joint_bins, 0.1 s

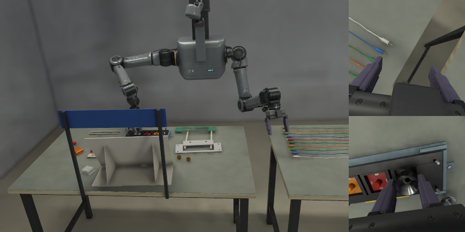R joints 85 84 -110 118 -68 -12 -59, 323 -437 59, 0 0 -100, 0 -100 0, 43. L joints 19 6 20 105 -4 -99 3, 553 434 150, 39 15 -91, 34 -94 0, 94. Torso joints 428. Base. Camera 2129 104 958, -90 -14 -40, -12 99 -7

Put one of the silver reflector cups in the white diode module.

127 128 128 127 129 128 127 90 128 128 128 128 128 128 128 255 128 128 128 128
